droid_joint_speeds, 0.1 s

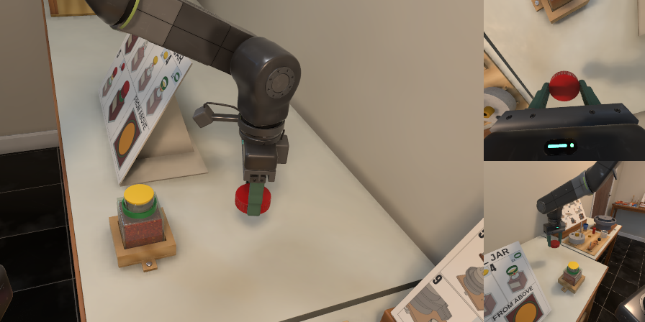R joints -31 41 77 0 61 -152, 559 223 129, 1 0 -100, -6 100 0, 58. Torso joints 480. Base. Camera 517 -365 628, 2 81 -59, 100 3 8

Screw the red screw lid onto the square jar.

[-0.22, -0.47, 0.53, 0.00, -0.04, 0.00, 0.53, 0.000, 0.000, 0.000, 0.00]
